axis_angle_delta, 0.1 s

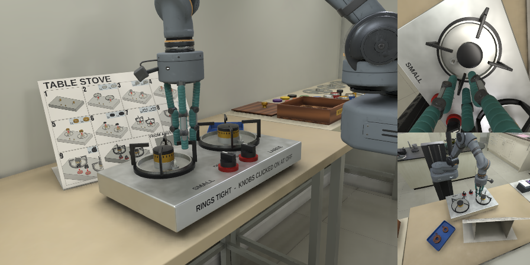R 450 305 130, 0 1 -100, 97 25 0, 26. Camera -94 811 356, 68 -69 -27, -72 -69 -5

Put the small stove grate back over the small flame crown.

position: -0.1 0.0 1.1
